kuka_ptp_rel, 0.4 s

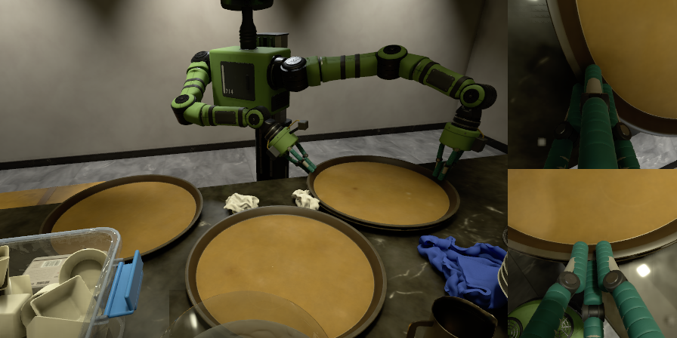R joints 68 -21 -92 83 -117 43 -21, 258 374 887, -11 77 -63, 82 43 38, 10. L joints 69 119 -93 61 121 -80 -19, 97 709 889, 14 -15 -98, 68 -70 20, 13. Torso joints 670. Camera 1061 746 1333, -72 -53 -45, -58 82 -3

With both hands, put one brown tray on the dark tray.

R: PTP_REL {A1 0.09, A2 -0.23, A3 -0.06, A4 -0.49, A5 0.39, A6 0.18, A7 -0.21}
R: GRIP(22.7)
L: PTP_REL {A1 0.29, A2 -0.89, A3 -0.40, A4 -1.73, A5 0.83, A6 -1.14, A7 -0.04}
L: GRIP(23.0)
